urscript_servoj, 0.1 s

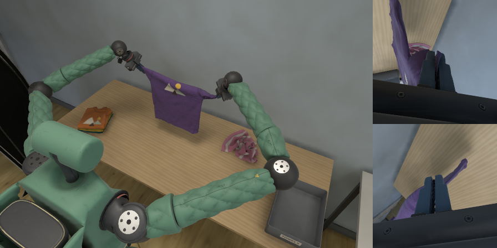R joints 115 50 -102 97 -72 62 84, 873 -214 480, 36 42 -83, -51 -66 -55, 4. L joints 93 56 -72 97 97 -73 -51, 871 289 479, 41 -44 -80, 90 5 44, 3. Torso joints 699. Base. Camera -180 -585 1332, 63 34 -70, 49 -87 1
servoj([2.0154, 0.8702, -1.7857, 1.6898, -1.2491, 1.0753, 1.4575]) # right
rq_move(247) # right
servoj([1.6238, 0.9746, -1.2553, 1.6988, 1.6937, -1.2680, -0.8816]) # left
rq_move(248) # left
set_torso([0.699])
set_base([0.000, 0.000, 0.0000])

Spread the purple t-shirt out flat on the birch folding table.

servoj([1.9966, 0.8458, -1.7992, 1.6134, -1.2562, 1.0795, 1.4230]) # right
rq_move(243) # right
servoj([1.6206, 0.9147, -1.2739, 1.6368, 1.6502, -1.2499, -0.9101]) # left
rq_move(245) # left
set_base([0.000, 0.000, 0.0002])
